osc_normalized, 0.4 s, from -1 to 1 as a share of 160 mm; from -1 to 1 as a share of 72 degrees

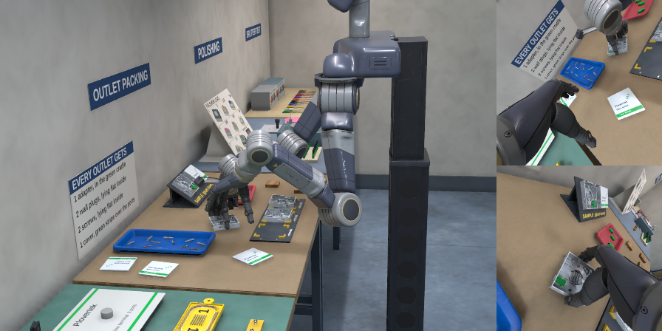R 467 36 20, 0 0 -100, 42 -91 0, 80, tips 15 0 125, 24 95 126, 6 95 125, -9 40 58, -21 40 52. L 354 360 164, 0 0 -100, -87 50 0, 96, tips 15 12 123, 21 -106 124, 4 -106 125, -13 -107 122, -28 -104 102. Base. Camera -10 1887 756, 20 -94 -28, -98 -19 -4

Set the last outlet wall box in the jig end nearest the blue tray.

[-0.002, -0.001, 0.198, 0.000, 0.000, 0.000, -0.37, 0.000, 0.000, 0.000, 0.000, 0.000, 0.000, 0.000, 0.000, 0.000, -0.006, 0.005, -0.004, 0.000, 0.000, 0.000, 0.000, 0.000, 0.000, 0.000, 0.000, 0.000, -1.00, 0.000, 0.000, 0.000, 0.000, 0.000, 0.000, 0.000, 0.000, 0.000, 0.000, 0.000, 0.000, 0.000, 0.000, 0.000, 0.000, 0.000, 0.000]
